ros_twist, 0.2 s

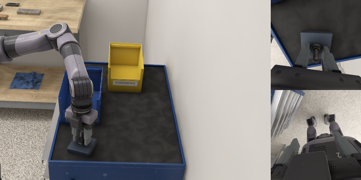R 275 50 244, 0 0 -100, 0 -100 0, 94. L 530 305 43, 0 -1 -100, 94 34 0, 33. Camera 1236 -267 858, -54 63 -55, 73 68 7

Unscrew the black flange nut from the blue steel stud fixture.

right_twist: {linear: {x: 0.000, y: 0.000, z: 0.000}, angular: {x: 0.00, y: 0.00, z: 0.00}}
right_gripper: {position: 0.094}
left_twist: {linear: {x: 0.000, y: 0.001, z: -0.002}, angular: {x: 0.00, y: -0.01, z: 0.48}}
left_gripper: {position: 0.034}
